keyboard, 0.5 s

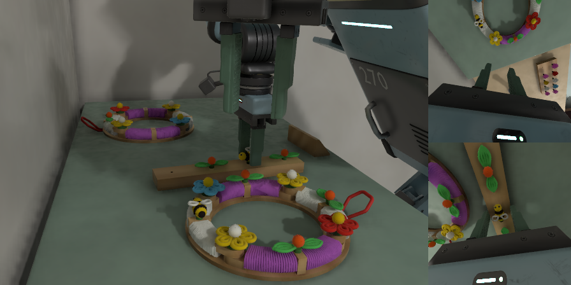R 73 264 684, 0 100 -1, -31 1 95, 45. L 41 85 360, -1 100 0, 93 1 -37, 36. Base. Camera 305, 1 33 94, 100 -2 0

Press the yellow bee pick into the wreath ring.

R> r10 x44
